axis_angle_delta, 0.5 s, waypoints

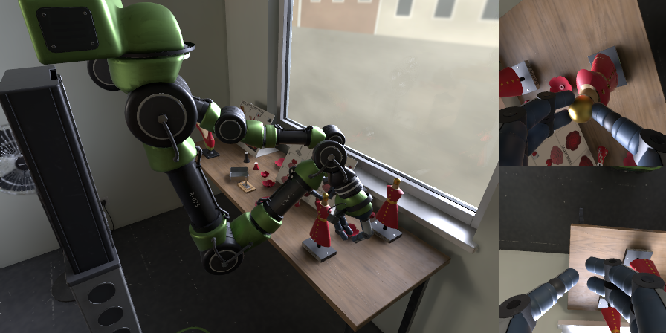R 477 -381 1188, 17 3 -98, -18 98 0, 7, tips 0 -13 145, 12 11 146, -12 11 147. L 665 -101 1079, 26 -14 -95, -84 44 -30, 17, tips 0 16 145, 12 -17 146, -12 -18 146. Base. Camera -54 -763 1737, 45 75 -49, 85 -52 -2

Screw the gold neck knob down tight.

right position: 0.0 0.0 0.0; gripper: 0.7; thumb: 0.0 0.0 0.0; index: 0.0 0.0 0.1; middle: 0.0 0.0 0.0
left position: 0.4 0.2 0.1; rotation: 0.00 0.00 -1.00 70.3; gripper: 0.2; thumb: 0.0 -0.7 -0.2; index: 0.0 0.5 -0.2; middle: 0.0 0.5 -0.2
base: 0.0 0.0 0.0
